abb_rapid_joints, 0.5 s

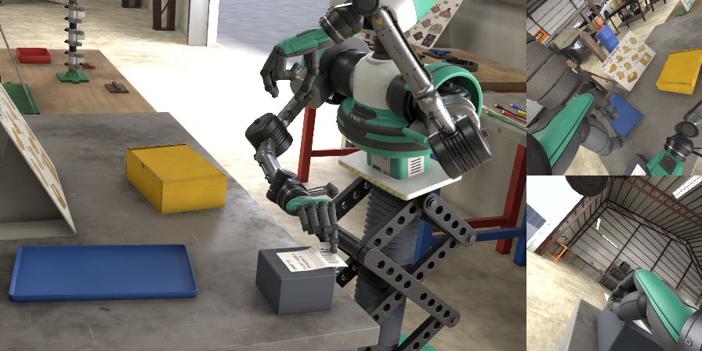R joints 66 -11 -74 63 120 -13 -71, 468 375 83, 13 76 -64, 11 63 77, 0, tips 15 44 123, 17 54 126, 6 44 66, -10 40 59, -21 40 54. L joints 94 55 -34 97 89 -98 2, 522 253 360, 8 -5 -100, -79 60 -9, 29, tips 14 -25 124, 23 -69 125, 6 -69 125, -10 -40 66, -21 -39 60. Torso joints 181. Base. Camera 1295 1407 688, -51 -79 -34, -86 51 9
T_ROB_R: MoveAbsJ [66.4,-11.0,-74.0,62.7,119.5,-13.3,-70.6], vmax, fine, tool0;
T_ROB_R: g_MoveTo 0.0;
T_ROB_R: Set_thumb [15.2,43.6,123.3];
T_ROB_R: Set_index [17.2,54.1,125.7];
T_ROB_R: Set_middle [6.3,43.6,65.7];
T_ROB_R: Set_ring [-9.7,39.8,58.8];
T_ROB_R: Set_little [-21.4,40.2,53.6];
T_ROB_L: MoveAbsJ [94.1,54.5,-33.6,96.6,88.6,-97.9,1.9], vmax, fine, tool0;
T_ROB_L: g_MoveTo 29.1;
T_ROB_L: Set_thumb [14.4,-24.9,124.0];
T_ROB_L: Set_index [23.3,-69.0,125.3];
T_ROB_L: Set_middle [6.0,-68.9,124.9];
T_ROB_L: Set_ring [-9.7,-40.3,66.1];
T_ROB_L: Set_little [-21.2,-39.5,60.0];
Set_torso [181.0];
Set_base [0.0,0.0,0.0];

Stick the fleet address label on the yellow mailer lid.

T_ROB_R: MoveAbsJ [86.1,-2.8,-88.9,77.0,126.3,-1.3,-52.0], vmax, fine, tool0;
T_ROB_R: Set_thumb [17.3,53.4,119.4];
T_ROB_R: Set_index [19.2,39.3,120.4];
T_ROB_R: Set_middle [6.4,44.6,62.8];
T_ROB_R: Set_ring [-9.7,41.0,56.3];
T_ROB_R: Set_little [-21.6,41.6,51.0];
T_ROB_L: MoveAbsJ [94.2,54.4,-33.6,96.6,88.6,-98.0,2.0], vmax, fine, tool0;
T_ROB_L: g_MoveTo 28.9;
T_ROB_L: Set_thumb [14.5,-24.7,124.0];
T_ROB_L: Set_index [23.6,-68.4,125.5];
T_ROB_L: Set_middle [6.0,-69.1,125.0];
T_ROB_L: Set_ring [-9.8,-39.7,65.8];
T_ROB_L: Set_little [-21.0,-39.5,60.1];
